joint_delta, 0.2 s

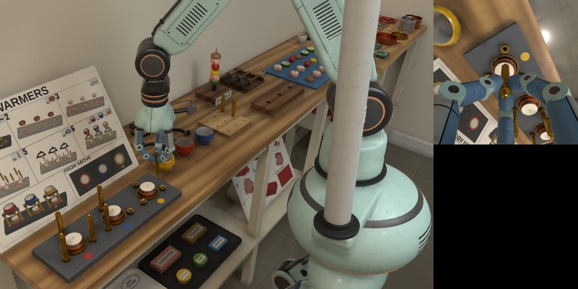R joints -34 21 114 -7 40 -80, 352 247 131, 0 -1 -100, -49 87 0, 7, tips 0 -12 146, 9 6 146, -10 6 146. Torso joints 284. Base. Camera -229 873 737, 45 -70 -55, -81 -58 6

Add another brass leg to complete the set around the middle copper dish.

R448535443502524549493t500510495i488492493m512493493 B500500500
